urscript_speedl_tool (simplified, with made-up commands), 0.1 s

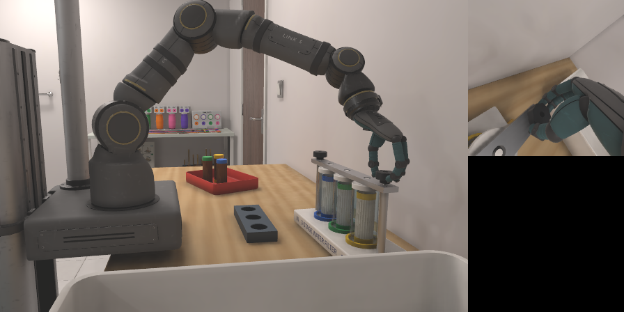R 270 141 667, 0 100 2, 41 2 -91, 27, tips 12 19 105, 20 59 105, 5 58 105. Base. Camera 328, 0 16 99, 100 0 0

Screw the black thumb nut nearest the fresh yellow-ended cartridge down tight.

speedl(in_tool([0.000, 0.000, 0.000, -0.04, 0.01, 1.84]), a=5)
rq_move(218)
set_thumb([0.000, 0.000, 0.000])
set_index([0.000, 0.000, 0.000])
set_middle([0.000, 0.000, 0.000])
set_base([0.000, 0.000, 0.00])
